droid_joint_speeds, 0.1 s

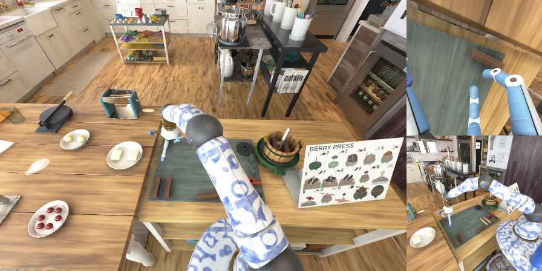R joints -30 59 1 63 1 44 42, 623 342 83, 19 14 -97, 96 -22 16, 95, tips 0 -117 122, 23 13 146, -20 11 147. Torso joints 572. Base. Camera 20 153 795, 68 1 -74, 2 -100 0

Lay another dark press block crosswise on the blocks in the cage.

[-0.12, 0.23, 0.01, -0.38, -0.07, 0.07, -0.06, 0.33, 0.000, 0.000, 0.000, 0.000, 0.000, 0.000, 0.000, 0.000, 0.000, 0.000, 0.000, 0.000, 0.00]
